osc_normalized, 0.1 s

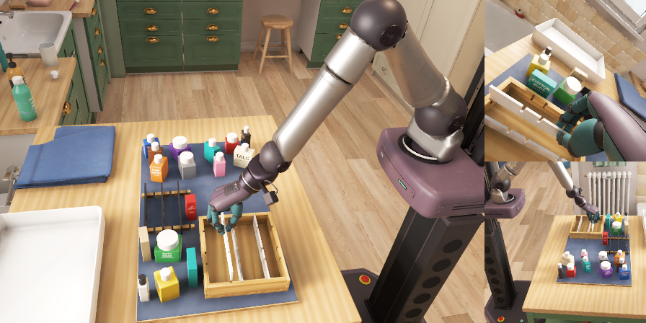R 587 56 94, 1 5 -100, 100 -4 0, 0, tips 15 39 124, 24 54 125, 6 54 125, -10 42 56, -22 42 51. Base. Camera 707 745 872, -17 -76 -63, -98 17 6

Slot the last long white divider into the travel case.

[-0.001, 0.000, -0.015, 0.000, 0.000, 0.000, 1.00, 0.000, 0.000, 0.000, 0.000, 0.000, 0.000, 0.000, 0.000, 0.000, 0.000, 0.000, 0.000, 0.000, 0.000, 0.000, 0.000, 0.000, 0.000]
